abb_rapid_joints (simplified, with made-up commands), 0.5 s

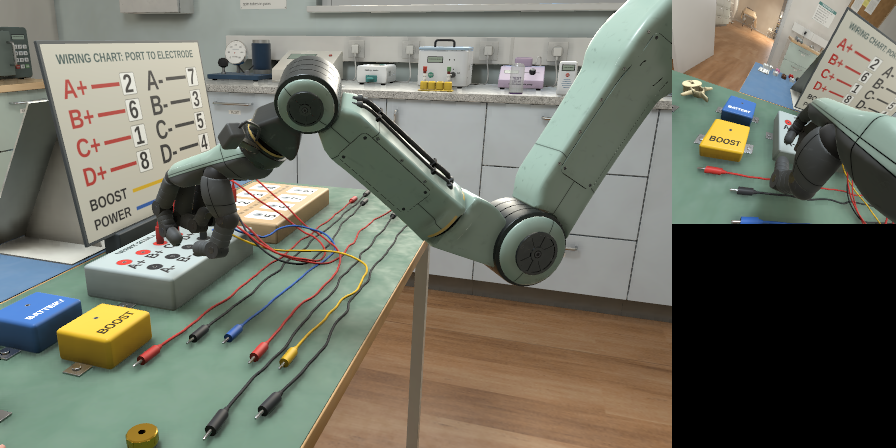R joints -33 24 108 -26 -92 43, 646 275 819, 18 15 -97, 95 -30 13, 13, tips 22 33 128, 23 79 130, 8 52 89, -13 49 80. Torso joints 463. Base. Camera 235 881 1084, 31 -90 -30, -94 -33 1
MoveAbsJ [-32.7,23.5,107.9,-25.7,-92.0,43.0], v10, fine, tool0;
g_MoveTo 13.1;
Set_thumb [22.0,33.4,128.4];
Set_index [23.2,78.9,130.2];
Set_middle [8.2,52.2,89.3];
Set_ring [-13.4,48.6,79.6];
Set_torso [462.6];
Set_base [0.0,0.0,0.0];

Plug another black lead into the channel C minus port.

MoveAbsJ [-34.2,15.8,107.6,-19.2,-86.5,68.0], v200, fine, tool0;
g_MoveTo 13.7;
Set_thumb [21.3,32.4,128.4];
Set_index [23.1,78.8,130.2];
Set_middle [8.2,52.4,89.0];
Set_ring [-13.5,48.2,78.9];
Set_base [0.0,0.1,0.0];
